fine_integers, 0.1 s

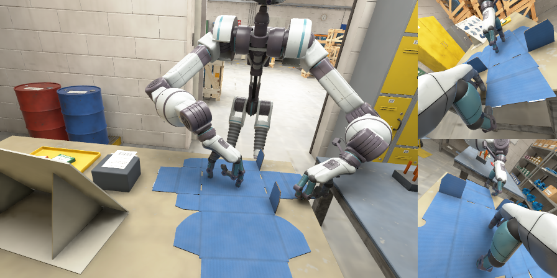R 739 -2 22, 1 1 -100, 16 99 1, 59, tips 20 2 153, 20 109 154, 8 54 91. L 723 293 1, 8 -11 -99, -57 81 -13, 29, tips 24 -24 133, 25 -92 135, 8 -54 93. Base. Camera 1394 99 498, -87 -23 -44, -28 96 6
73945,-171,2187,2469,31199,112,5906,1950,207,15270,2035,10889,15434,840,5416,9078,72343,29266,58,-9406,29449,-1942,2860,2352,-2402,13345,2461,-9155,13508,850,-5450,9293,0,0,0

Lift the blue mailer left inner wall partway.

73804,-306,306,2477,31283,83,5570,2150,565,15336,2116,10972,15464,842,5422,9043,72667,28315,-127,-9412,29475,-1947,2814,2364,-2448,13280,2405,-9121,13526,851,-5451,9303,-1,13,5
